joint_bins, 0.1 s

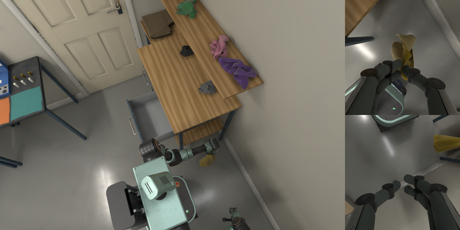R joints -1 18 122 33 -109 -54, 412 -240 692, 13 23 -97, 32 91 26, 5, tips 0 -12 145, 12 11 146, -12 10 146. L joints 15 -3 71 -3 -86 139, 497 215 506, 0 0 -100, 75 -67 0, 0, tips 0 8 146, 12 -8 147, -12 -9 147. Torso joints 545. Base. Camera 138 -121 2148, 10 43 -90, 93 -36 -6

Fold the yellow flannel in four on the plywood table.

128 129 129 129 127 129 11 128 128 128 128 128 128 128 128 128 127 128 132 128 125 128 0 128 128 128 128 128 128 128 128 128 135 128 128 128
